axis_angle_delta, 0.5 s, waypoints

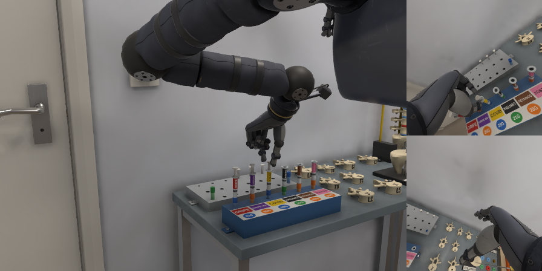R 530 -205 438, 0 0 -100, 100 0 0, 96, tips 15 -12 123, 21 106 124, 4 106 125, -13 107 122, -28 104 102. L 437 53 122, 3 -1 -100, -99 -17 -3, 11, tips 15 -28 124, 15 -65 125, 7 -42 72, -10 -42 63, -21 -39 59. Camera -328 466 367, 93 -30 -21, -31 -95 -2

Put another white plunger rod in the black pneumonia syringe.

right position: 0.0 0.0 0.0
left position: 7.1 -0.4 2.0; rotation: 0.46 -0.88 0.10 0.6; gripper: 1.1; thumb: 0.0 0.0 0.0; index: 0.0 0.0 0.0; middle: -0.1 -0.1 0.2; ring: 0.0 0.1 0.2; little: 0.0 0.0 0.0
